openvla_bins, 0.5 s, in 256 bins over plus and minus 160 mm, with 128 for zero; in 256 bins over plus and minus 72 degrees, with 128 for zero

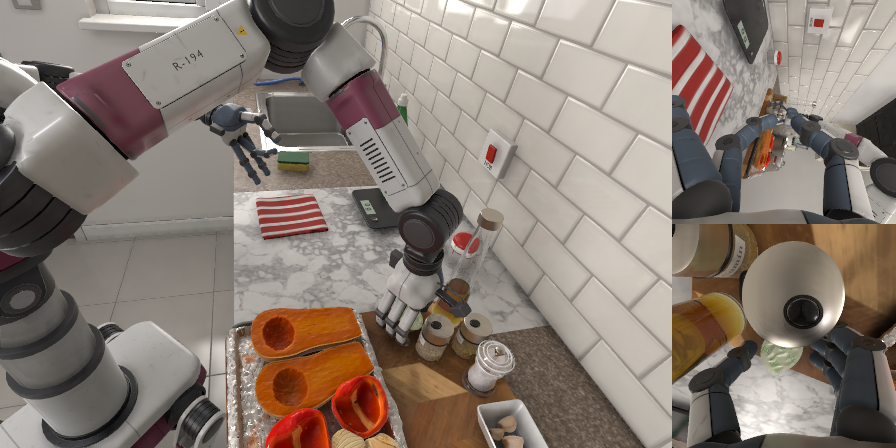R 135 171 660, 1 76 65, -75 44 -50, 62, tips 0 -41 145, 23 38 147, 0 38 147, -23 38 146. L -147 -184 830, 88 46 -11, 28 -69 -67, 14, tips 0 17 145, 23 -103 129, 0 -15 146, -23 -103 129. Camera 1490, 9 -77 -63

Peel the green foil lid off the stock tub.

128 128 128 128 128 128 96 128 134 128 128 121 128 128 121 128 128 122 128 128 128 128 128 128 128 30 128 128 128 128 128 128 128 128 128 128 128 128
